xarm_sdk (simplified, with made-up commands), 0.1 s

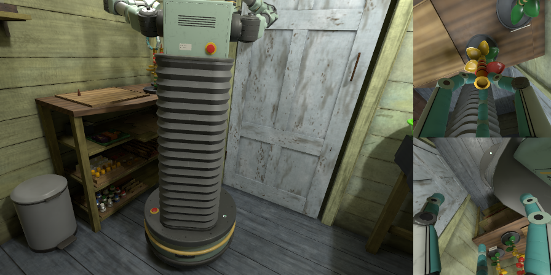R 239 -138 1171, 0 0 -100, 0 100 0, 142, tips 0 -82 147, 71 41 147, -71 41 147. L 513 327 1096, 0 0 -100, 94 -33 0, 23, tips 0 20 146, 16 -12 146, -18 -8 145. Base. Camera -1017 -82 1117, 92 1 -39, 4 -100 6
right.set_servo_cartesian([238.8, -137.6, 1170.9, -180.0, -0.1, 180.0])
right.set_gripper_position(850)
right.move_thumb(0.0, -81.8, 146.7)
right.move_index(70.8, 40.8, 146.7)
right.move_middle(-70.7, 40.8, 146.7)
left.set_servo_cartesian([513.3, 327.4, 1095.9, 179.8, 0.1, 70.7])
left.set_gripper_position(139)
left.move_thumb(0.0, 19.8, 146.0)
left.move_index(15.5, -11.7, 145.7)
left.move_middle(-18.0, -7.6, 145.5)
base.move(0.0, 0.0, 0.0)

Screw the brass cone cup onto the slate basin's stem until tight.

right.set_servo_cartesian([238.6, -137.7, 1170.9, -180.0, -0.1, 180.0])
right.move_index(70.7, 40.8, 146.8)
left.set_servo_cartesian([512.7, 326.1, 1096.3, 179.8, 0.2, 64.2])
left.set_gripper_position(50)
left.move_thumb(0.0, 5.2, 139.1)
left.move_index(2.5, 7.3, 135.7)
left.move_middle(2.0, -6.6, 136.5)
